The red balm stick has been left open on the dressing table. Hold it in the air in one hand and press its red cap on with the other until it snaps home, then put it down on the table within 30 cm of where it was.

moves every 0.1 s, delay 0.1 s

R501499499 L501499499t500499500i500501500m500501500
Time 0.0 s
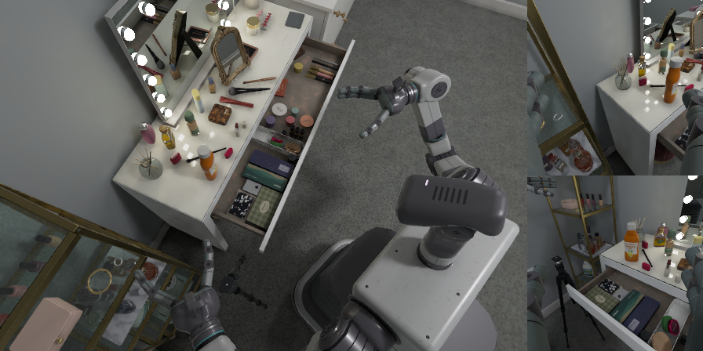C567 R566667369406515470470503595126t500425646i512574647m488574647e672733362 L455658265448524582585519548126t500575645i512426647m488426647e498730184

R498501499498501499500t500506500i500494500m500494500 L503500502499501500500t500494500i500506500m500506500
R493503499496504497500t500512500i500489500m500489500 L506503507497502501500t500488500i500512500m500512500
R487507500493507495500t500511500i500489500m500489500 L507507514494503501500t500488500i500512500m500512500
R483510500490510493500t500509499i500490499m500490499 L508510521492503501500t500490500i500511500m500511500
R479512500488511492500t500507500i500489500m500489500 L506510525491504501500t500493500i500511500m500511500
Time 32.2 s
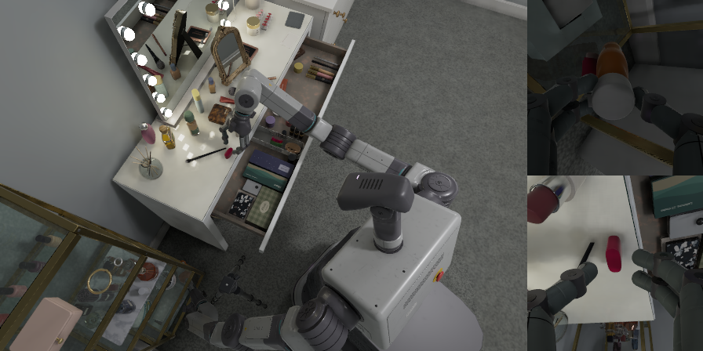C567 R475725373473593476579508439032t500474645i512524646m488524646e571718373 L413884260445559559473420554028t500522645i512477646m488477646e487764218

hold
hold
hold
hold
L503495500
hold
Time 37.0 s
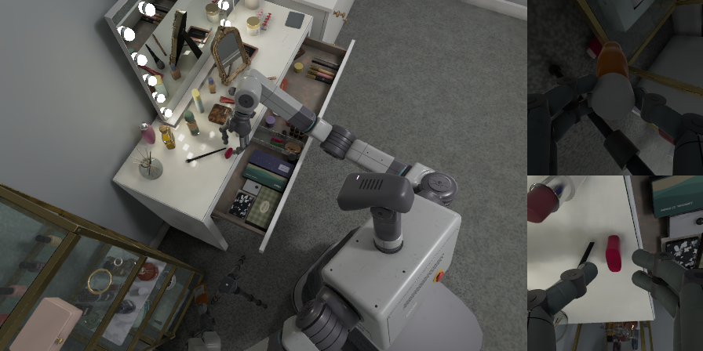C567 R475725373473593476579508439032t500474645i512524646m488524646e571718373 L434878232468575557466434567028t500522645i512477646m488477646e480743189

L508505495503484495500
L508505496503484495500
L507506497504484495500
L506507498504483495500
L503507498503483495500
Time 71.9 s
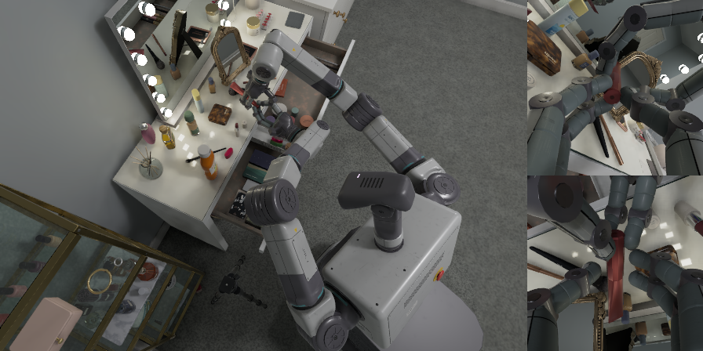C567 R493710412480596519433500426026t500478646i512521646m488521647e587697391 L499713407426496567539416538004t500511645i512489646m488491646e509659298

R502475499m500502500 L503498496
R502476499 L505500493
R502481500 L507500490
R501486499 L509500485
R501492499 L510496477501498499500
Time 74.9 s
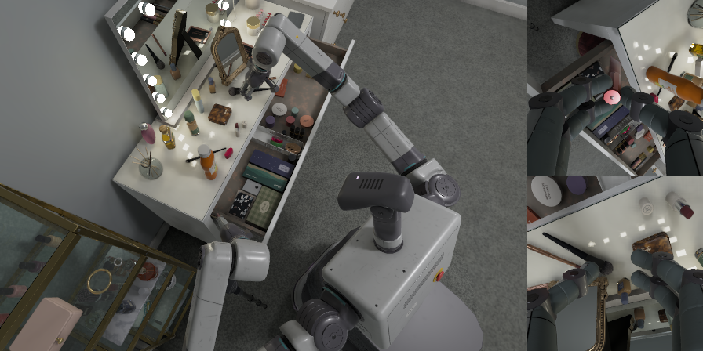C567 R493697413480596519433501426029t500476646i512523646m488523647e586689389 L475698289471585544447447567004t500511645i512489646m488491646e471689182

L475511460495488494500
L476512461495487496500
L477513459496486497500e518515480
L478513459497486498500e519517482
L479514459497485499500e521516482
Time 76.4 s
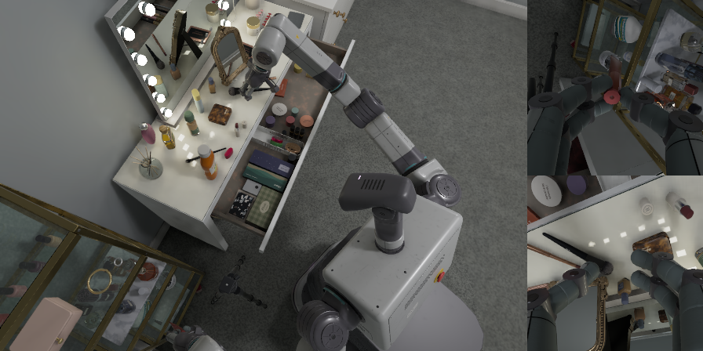C567 R493697412480596519433501426029t500476646i512523646m488523647e586689389 L446730222453588511413452509004t500511645i512489646m488491646e526717147

L501501498
hold
hold
hold
hold
L502498500
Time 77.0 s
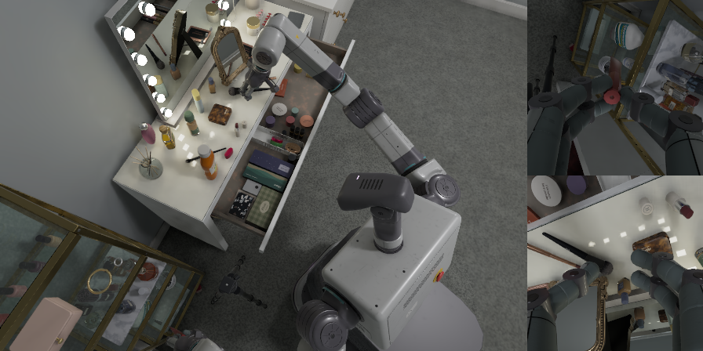C567 R493697412480596519433501426029t500476646i512523646m488523647e585689389 L445733220452587509413452507004t500511645i512489646m488491646e529718147

R503499501 L502498501
hold
hold
hold
L500508496500498499500
R502498500 L499519493500496498500
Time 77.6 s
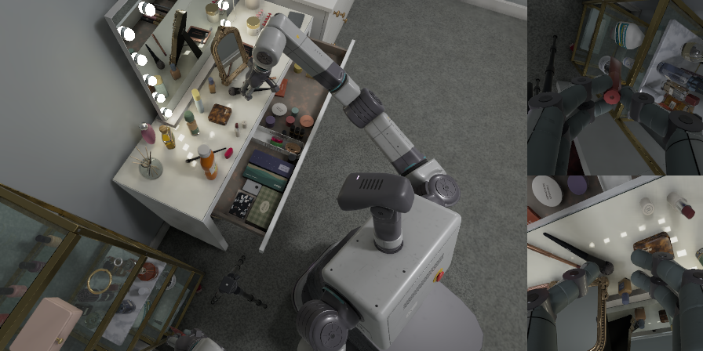C567 R493697413480596519433501426029t500476646i512523646m488523647e586689389 L446733220452587509413452507004t500511645i512489646m488491646e529718147

L496533492499495496500e500497500
L494542494498495494500e492496501
L494548498497497492500e485494501
L494548502497499492500e479492502
L494547505497501492500e475493503
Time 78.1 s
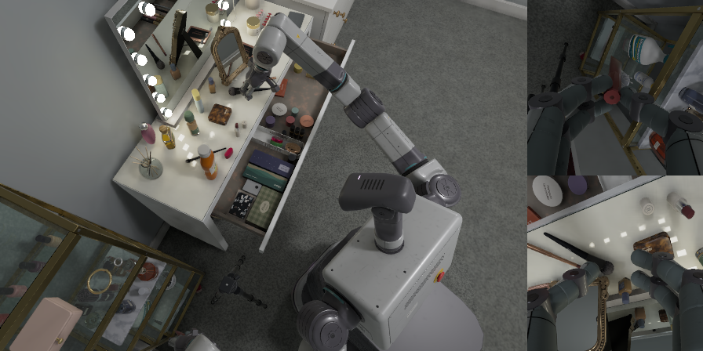C567 R494697413480596519433501426029t500476646i512523646m488523647e586689389 L443753217461592503408461502004t500511645i512489646m488491646e529717147

L494548505497503492500e473493504
L494546504497505493500e473494505
L495547504497506494500e471494507
L495547503498507495500e473494507
L495548502498509496500e474497508
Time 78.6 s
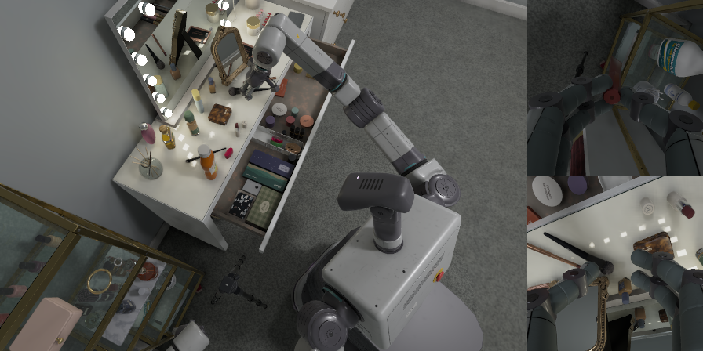C567 R493697413480596519433501426029t500476646i512523646m488523647e586689389 L439780219474597499404475510004t500511645i512489646m488491646e517713149

L495547502499510497500e474500509
L495546501500510498500
L496547500500511499500e467486513
L496548500500512500500e459478519
L496548500500512501500e454479526
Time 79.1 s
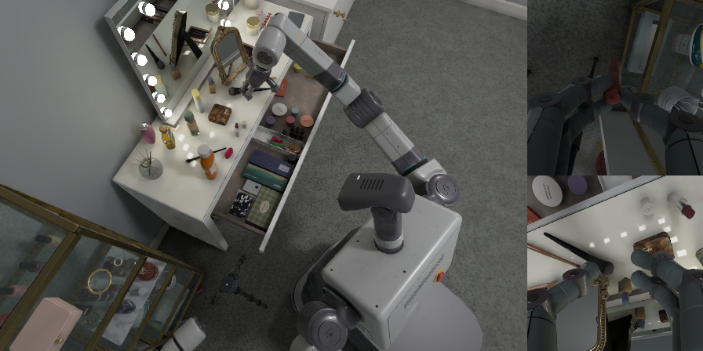C567 R494697413480596519433501426029t500476646i512523646m488523647e586689389 L436808220481598501406481528004t500511645i512489646m488491646e503710154

L497549500501512502500e453486530
L497547501502512503500e456493533
L498548501502512503500e458502538
L498547503502511503500e463512539
L498548504502511504500e471522538
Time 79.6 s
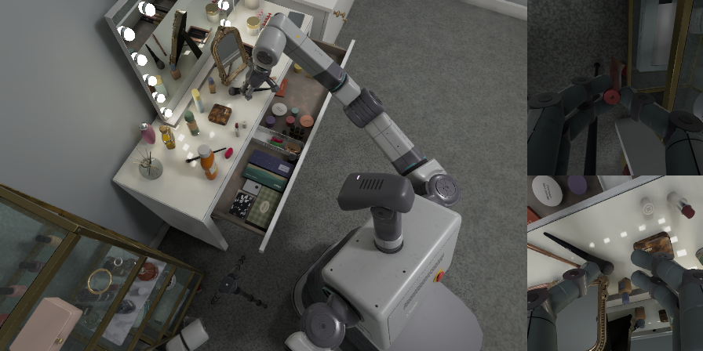C567 R493697413480596519433501426029t500476646i512523646m488523647e586689389 L434836220479597507415478549004t500511645i512489646m488491646e480704170

L499549505503510505500
L503555505504511506500
L504556506504510506500
L500548507504508506500
L502545507503507505500
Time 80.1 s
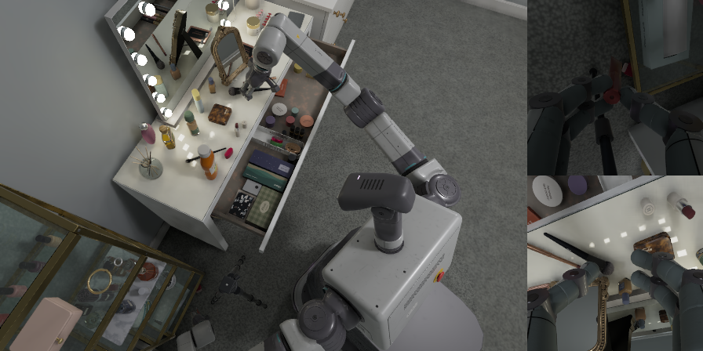C567 R493698413480596519433501426029t500476646i512523646m488523647e586689389 L433864223473595517429468562004t500511645i512489646m488491646e469720188

L502540506503507506500
L502534506503506505500
L502530504502505504500
L500521505502504503500
L502514501501503502500
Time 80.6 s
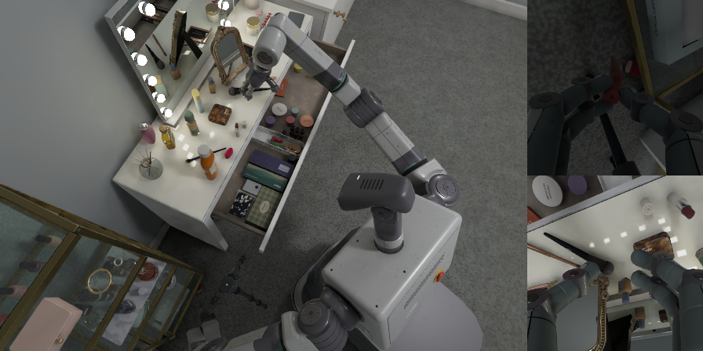C567 R494697413480596519433501426029t500476646i512523646m488523647e586689389 L433887227468591527440458568004t500511645i512489646m488491646e472741203

L501505501
L501500500
hold
hold
L500501501501498501500
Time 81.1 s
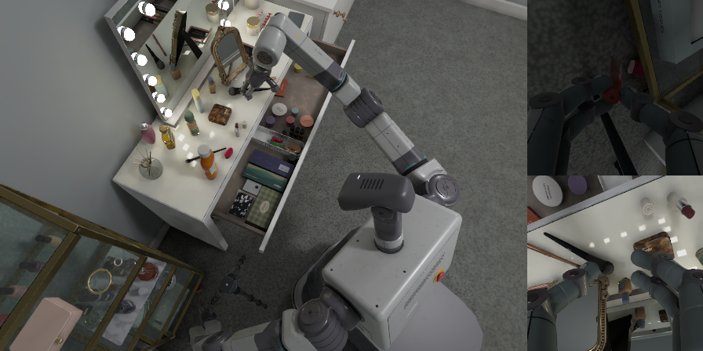C567 R494697413480596519433501426029t500476646i512523646m488523647e586689389 L433891228467590529443457569004t500511645i512489646m488491646e474746207

L498505502502497501500
L498509503503497501500
L497510505504496502500
L497509507504495502500
L496507508504495502500
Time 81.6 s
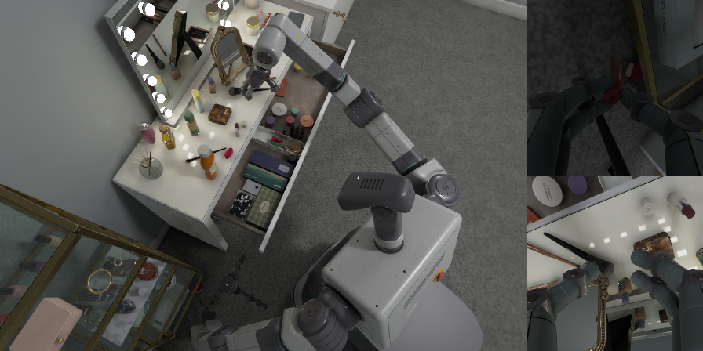C567 R493697413480596519433501426029t500476646i512523646m488523647e586689389 L432896229464588531440453564004t500511645i512489646m488491646e478753211

L494505509504495503500
L495503509504496503500
L495501508503497502500
L496499506503497501500
L497497504502498501500
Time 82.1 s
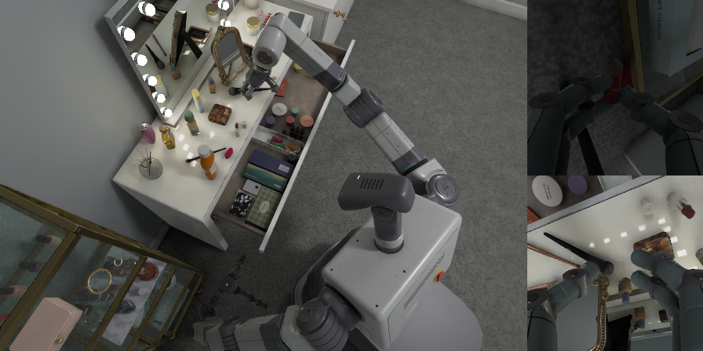C567 R493697413480596519433501426029t500476646i512523646m488523647e586689389 L428899234458584534437446556004t500511644i512489646m488491646e484761217

L499497503501499501500
hold
L501497500
hold
hold
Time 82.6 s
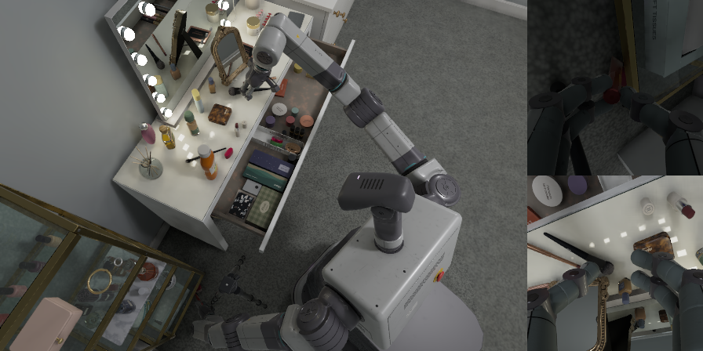C567 R493697413480596519433501426029t500476646i512523646m488523647e586689389 L427900235457583535436444553004t500511644i512489646m488491646e486762218

hold
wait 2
L502495500
hold
L501496500
hold
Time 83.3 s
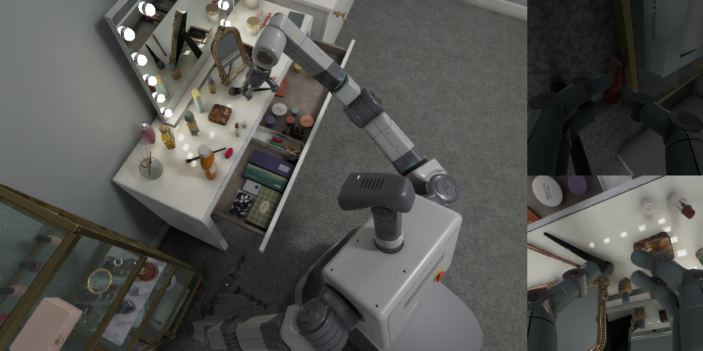C567 R493697413480596519433501426029t500476646i512523646m488523647e586689389 L427899235457583535436444553004t500511644i512489646m488491646e485762218

L501497500
hold
L502497501
L503498504
L502498505498503501500
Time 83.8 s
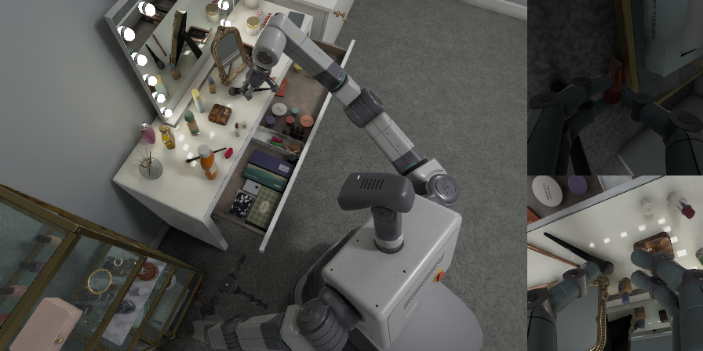C567 R493697413480596519433501426029t500476646i512523646m488523647e586689389 L427899236457583535436444553004t500511644i512489646m488491646e485762218

L500497505496509502500
L499496505495514503500
L499496506495515503500
L499496506494515503500
L500496506494515504500e500502508
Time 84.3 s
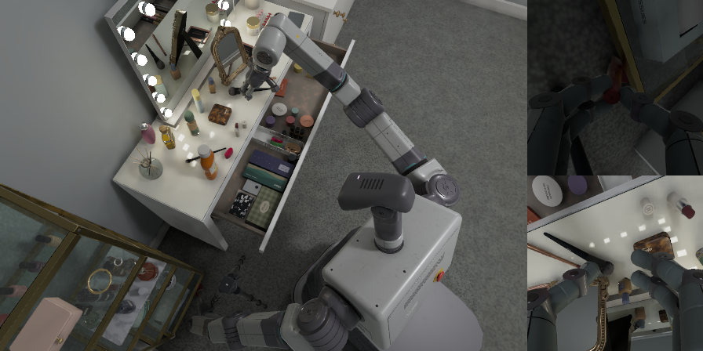C567 R493697413480596519433501426029t500476646i512523646m488523647e586689389 L427900239461584537452447569004t500511644i512489646m488491646e485763221

L500496505495515504500e501503506
L500497505495515504500e503504507
L500497504495513504500
L501496504497510503500
L502497503498507502500
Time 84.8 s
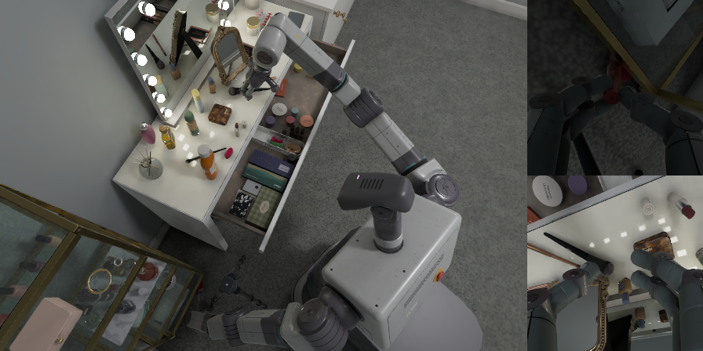C567 R494697413480596519433501426029t500476646i512523646m488523647e586689389 L426899241465585539476452584004t500511644i512489646m488491646e485763224

hold
hold
L501496500
L501496500502496497500
L501495500504492494500
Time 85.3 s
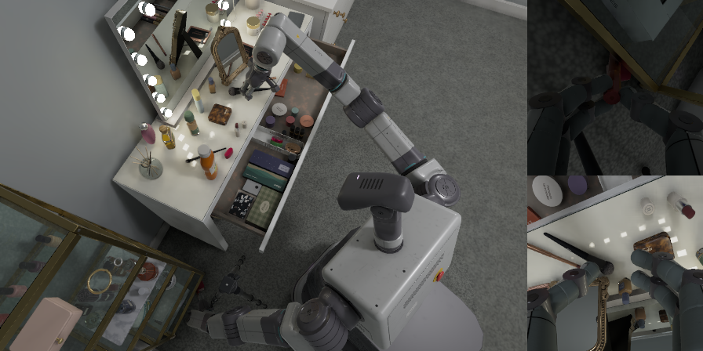C567 R494697413480596519433501426029t500476646i512523646m488523647e586689389 L426899242466585539479452585004t500511644i512489646m488491646e485763224

L502494501505490493500
L502493502505491493500
L502494504502499496500
L502495506498508500500
L503496506495513503500
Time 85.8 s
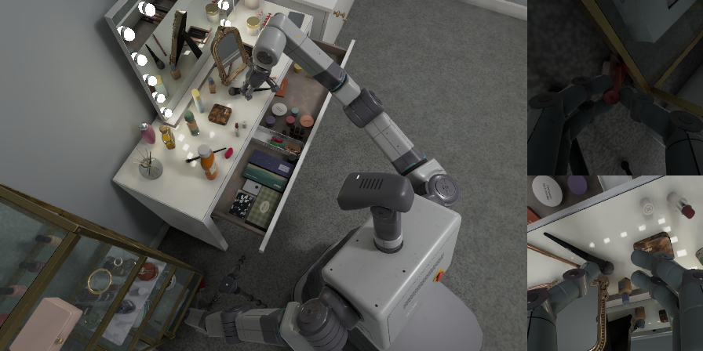C567 R493697413480596519433501426029t500476646i512523646m488523647e586689389 L427898243471586541467451580004t500511644i512489646m488491646e484762225

L502496505494515505500
L502496504494516506500
L502497503495515506500
L502497502496513505500
L503497502496510504500
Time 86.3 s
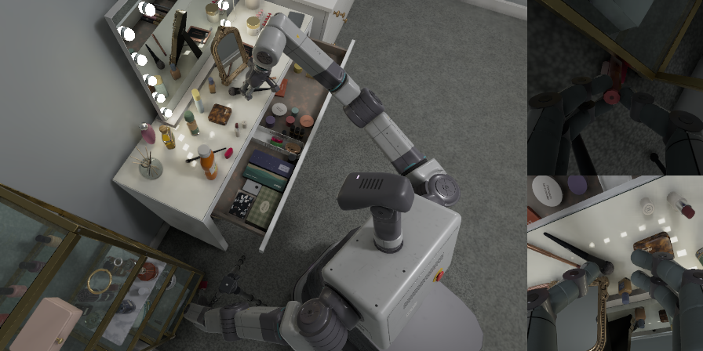C567 R493697413480596519433501426029t500476646i512523646m488523647e586689389 L427898245474588540495457590004t500511644i512489646m488491646e483761227

L502497501498505502500
hold
hold
hold
L502496502501498498500
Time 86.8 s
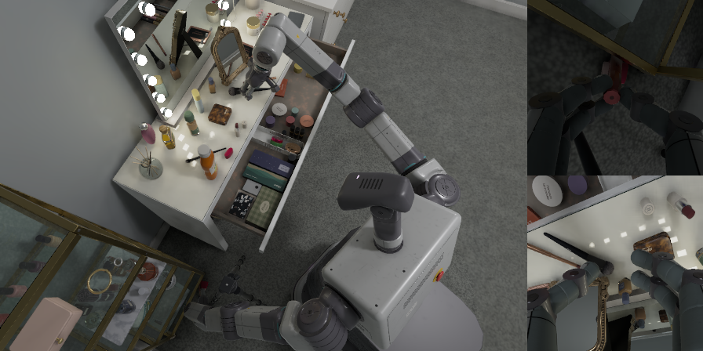C567 R493697413480596519433501426029t500476646i512523646m488523647e586689389 L427899246475588540502460591004t500511644i512489646m488491646e483761228

L503495503502496497500
L504495504501499498500
L504495502500505499500
L505496501498511501500
L505496499497515504500
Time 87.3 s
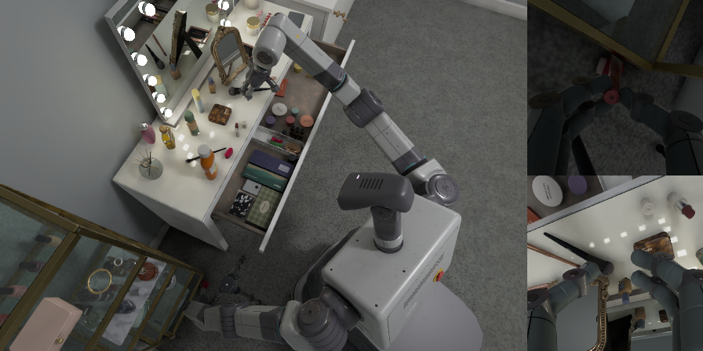C567 R494697413480596519433501426029t500476646i512523646m488523647e586689389 L428898247479589541503459591004t500511644i512489646m488491646e482761229

L504496499497516505500
L504496498496516505500
L504496498496516505500
L503496497496515505500
L503497498497513504500
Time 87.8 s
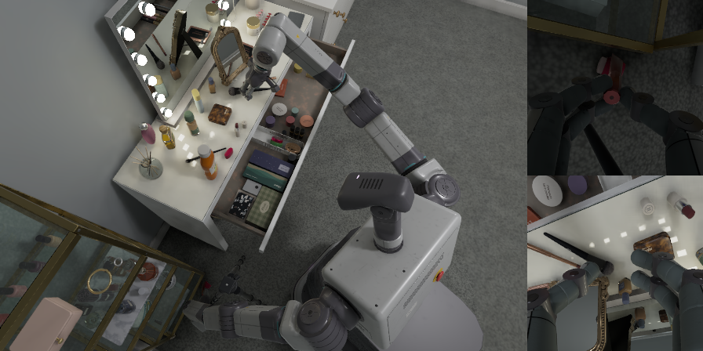C567 R493697413480596519433501426029t500476646i512523646m488523647e586689389 L430898246483590541534466588004t500511644i512489646m488491646e481760229

L502496498498510503500
L502496499499505502500
hold
L502497500500500500500
L501496500
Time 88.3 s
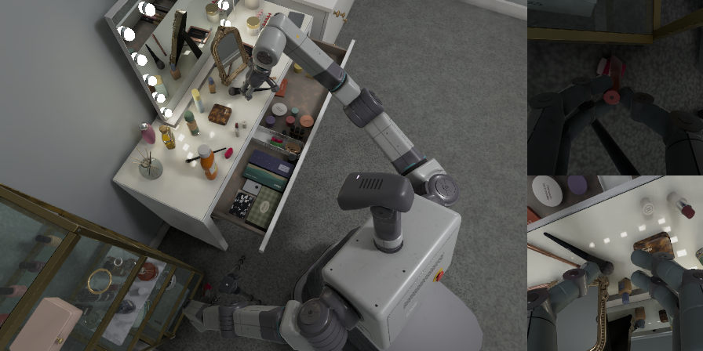C567 R493697413480596519433501426029t500476646i512523646m488523647e586689389 L430898246484590540545470584004t500511644i512489646m488491646e481760229

hold
L501496499500496498500
L502497497501493496500
L503496496502490494500
L504496495502488493500
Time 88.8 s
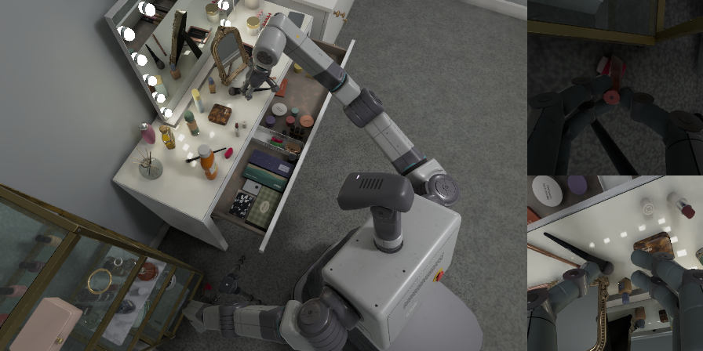C567 R493697413480596519433501426029t500476646i512523646m488523647e586689389 L431898245486590540538467587004t500511644i512489646m488491646e481760229

L503495494501487492500
L503495494501487491500
L503495495501489492500
L505495494501491492500
L505495496500494493500
